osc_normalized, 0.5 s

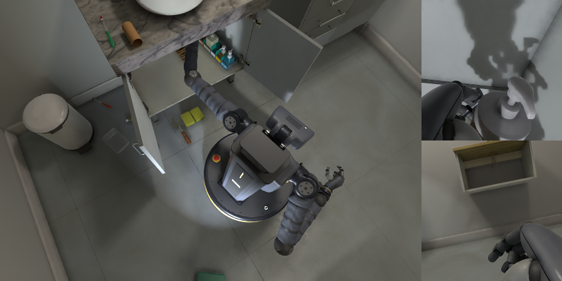R 357 -313 285, 74 49 -45, 67 -57 47, 22, tips 14 22 124, 15 73 125, 6 44 74, -10 40 66, -21 39 59. L 467 870 371, 81 -8 -58, -11 -99 -1, 62, tips 14 -14 124, 21 -92 127, 3 -90 125, -13 -87 122, -28 -89 109. Base. Camera -373 -35 1621, 24 23 -94, 72 -69 1

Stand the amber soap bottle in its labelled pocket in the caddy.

[0.000, 0.000, 0.000, 0.000, 0.000, 0.000, 0.55, 0.000, 0.000, 0.000, 0.000, 0.000, 0.000, 0.000, 0.000, 0.000, 0.000, 0.000, 0.000, 0.000, 0.000, 0.000, 0.004, -0.003, -0.033, 0.000, 0.000, 0.000, -0.27, -0.006, 0.126, 0.019, -0.003, -0.032, -0.005, -0.004, -0.094, 0.013, -0.002, -0.018, 0.000, 0.000, 0.000, 0.000, 0.000, 0.000, 0.000]
